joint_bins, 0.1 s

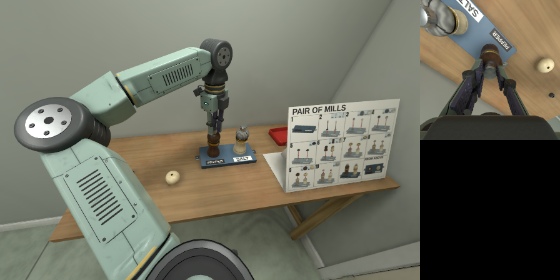R joints -45 115 73 102 62 100 -105, 664 -96 1018, 0 0 -100, -67 74 0, 24. Torso joints 602. Base. Head -9 41. Camera 239 -13 1340, 74 -12 -66, -16 -99 0

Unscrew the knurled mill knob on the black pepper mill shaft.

128 130 130 128 126 127 86 34 128 128 128 128 128 128
